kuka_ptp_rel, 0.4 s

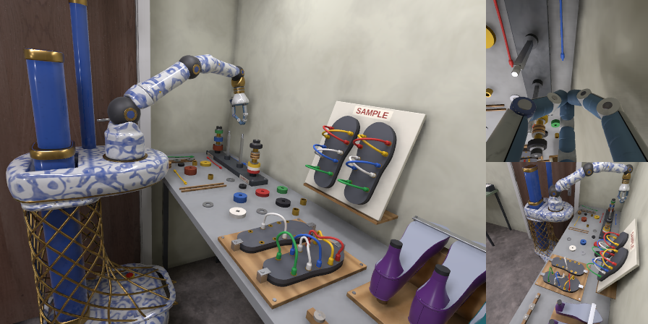R joints -16 51 10 46 -21 82 53, 661 159 231, 12 -20 -97, 88 -44 20, 0, tips 0 -7 146, 7 4 147, -7 4 147. Torso joints 533. Base. Camera -70 -1081 451, 50 82 -29, 86 -49 9

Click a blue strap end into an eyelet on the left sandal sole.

PTP_REL {A1 0.33, A2 1.66, A3 -0.75, A4 6.82, A5 -0.23, A6 -8.22, A7 2.12}
